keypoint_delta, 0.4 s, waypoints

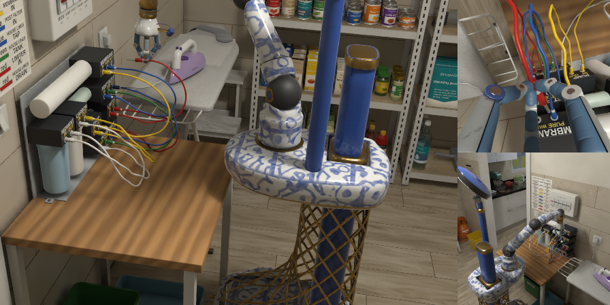R -256 729 1989, -7 100 1, -81 -5 -59, 2, tips 0 -9 145, 10 5 145, -7 -1 143. Base. Camera 1075, 2 48 88, 100 -4 0

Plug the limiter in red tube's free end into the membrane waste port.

R471526526507501503490500505t500516490i476487483m520493486 B500500500
